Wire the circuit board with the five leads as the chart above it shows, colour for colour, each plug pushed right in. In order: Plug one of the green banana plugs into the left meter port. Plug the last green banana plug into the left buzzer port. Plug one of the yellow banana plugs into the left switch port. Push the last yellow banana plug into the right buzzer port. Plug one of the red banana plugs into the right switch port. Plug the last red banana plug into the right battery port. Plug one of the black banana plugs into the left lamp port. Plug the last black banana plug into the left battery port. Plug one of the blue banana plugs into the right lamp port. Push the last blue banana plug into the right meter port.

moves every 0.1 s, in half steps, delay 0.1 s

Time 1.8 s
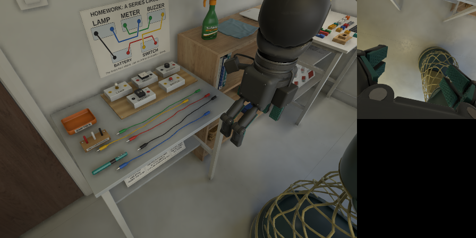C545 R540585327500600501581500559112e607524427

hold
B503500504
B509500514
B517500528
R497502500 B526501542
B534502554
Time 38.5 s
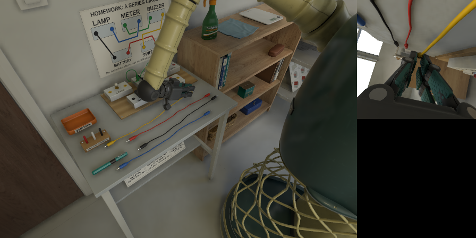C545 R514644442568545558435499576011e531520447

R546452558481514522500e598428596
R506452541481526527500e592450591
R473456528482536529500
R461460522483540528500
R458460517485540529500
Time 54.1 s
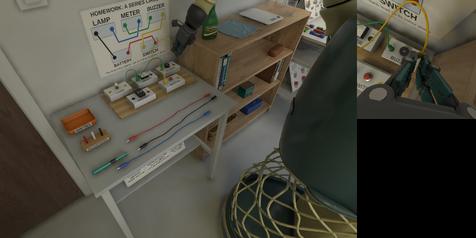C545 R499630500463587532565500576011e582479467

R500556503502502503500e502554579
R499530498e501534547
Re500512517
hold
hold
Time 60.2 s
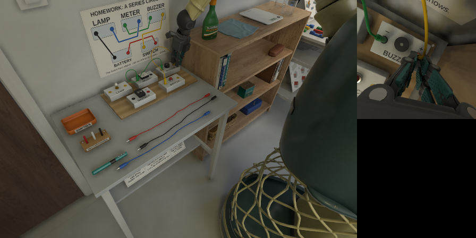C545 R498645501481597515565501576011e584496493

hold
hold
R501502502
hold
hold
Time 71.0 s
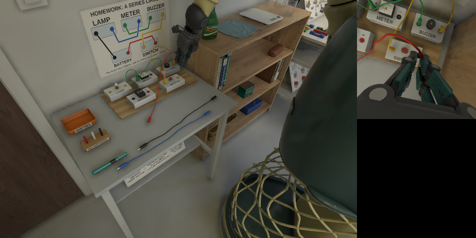C545 R504625468477593528577500564011e583470450

R498500497
hold
hold
hold
R501520502
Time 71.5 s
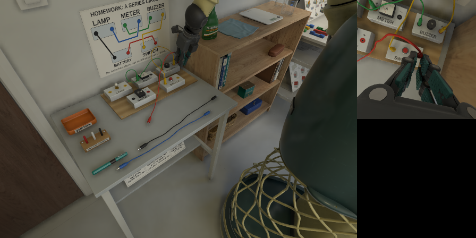C545 R504625468477593528577500564011e582470450

R501542502
R500554500500502500500
R500554500e433524438
R501550502e432526434
R501542502e440526430
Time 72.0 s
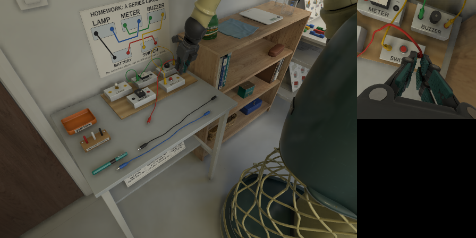C545 R504636469477593528577500563011e570474441

R500526500e464516452
R502508499e487506480
Re499498498
hold
hold
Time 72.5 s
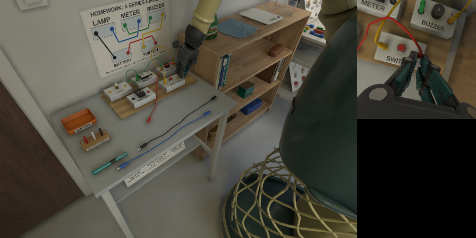C545 R504641469477593528577500563011e562478431

hold
Re505500514
Re511500527
Re515500539
Re516500548
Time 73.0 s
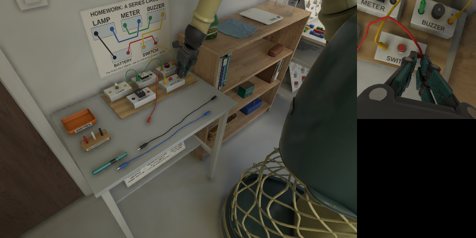C545 R504641469477593528577500563011e563478434

Re517502552
Re518504554
Re521506557
R498500501e518506554
R497502500e513508543
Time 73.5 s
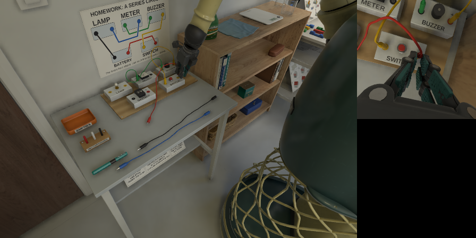C545 R504641469477593528577500563011e568479448

R496504498e506510531
R498508497e498508514
R500510500e492506503
R502512499e490506500
R500514500
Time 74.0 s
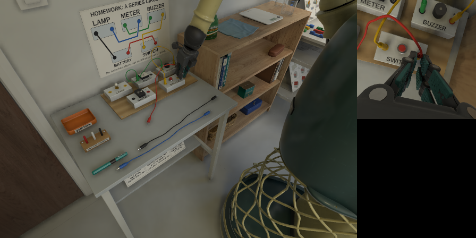C545 R504642469477593528577500563011e569481455

R497516500498500501500
R497514500
R499514498
R499516498
R498518501
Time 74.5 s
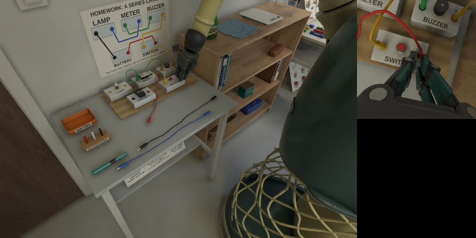C545 R504645469476593529578500563011e566482455

R498518501
R500520500
R499526498
R498502501499500498500
hold
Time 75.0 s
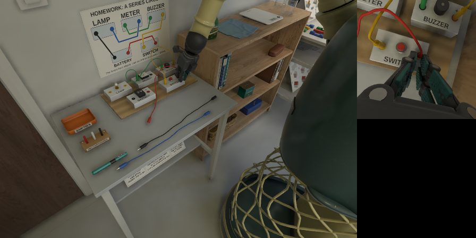C545 R504646469475592530578501563011e565483456

hold
hold
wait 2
R500500500
hold
hold
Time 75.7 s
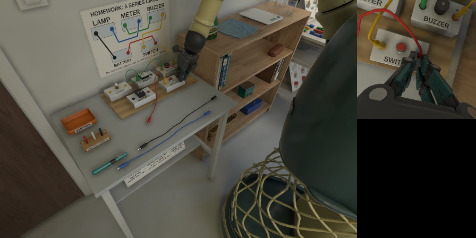C545 R504646469476593529577500563011e566483455

hold
R500500500500500500515
R500500500500500500510
hold
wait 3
R500498497
